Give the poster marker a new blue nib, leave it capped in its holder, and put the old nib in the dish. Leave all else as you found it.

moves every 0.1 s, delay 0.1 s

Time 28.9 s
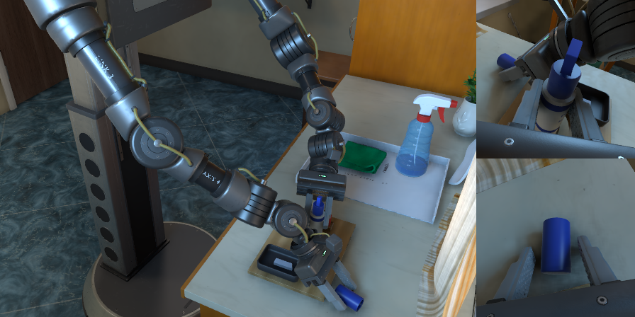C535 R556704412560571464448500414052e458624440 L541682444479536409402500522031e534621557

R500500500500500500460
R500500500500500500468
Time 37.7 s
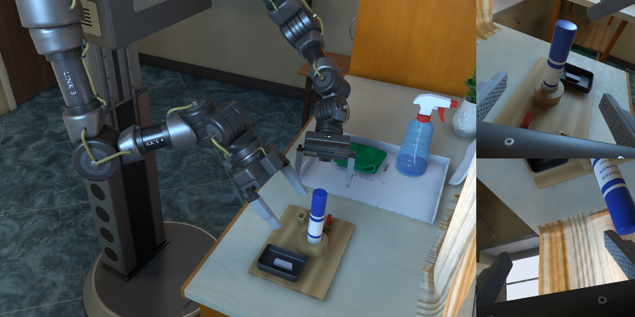C535 R525658430560571463552500585110e423641457 L547671470479537409403500522110e543618587

hold
hold
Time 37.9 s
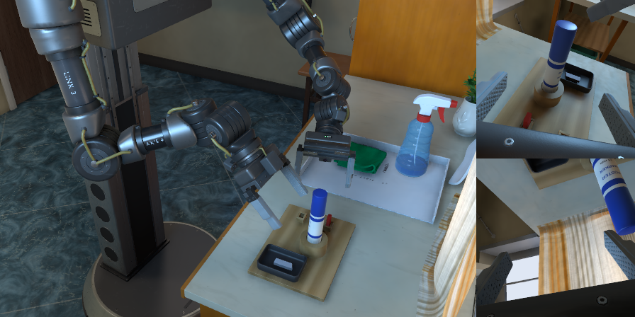C535 R525658430560571463552500585110e423641457 L547671470479537409403500522110e543618587

hold
hold
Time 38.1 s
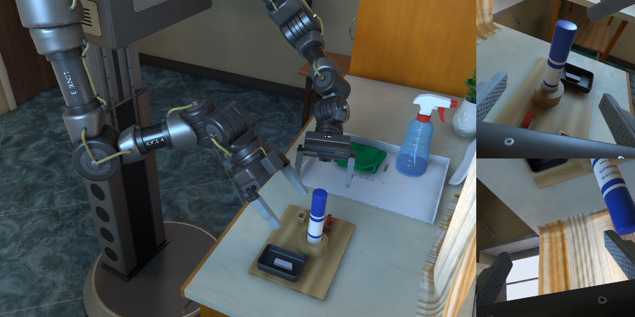C535 R525658430560571463552500585110e423641457 L547671470479537409403500522110e543618587

hold
hold
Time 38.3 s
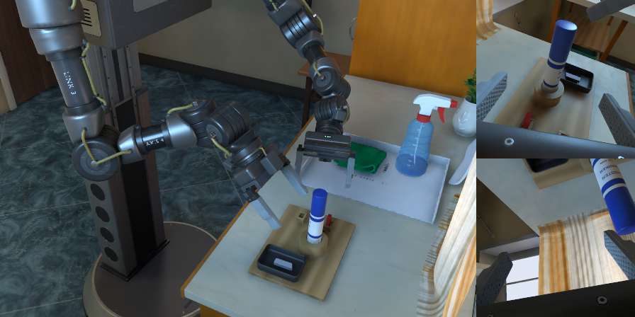C535 R525658430560571463552500585110e423641457 L547671470479537409403500522110e543618587

done
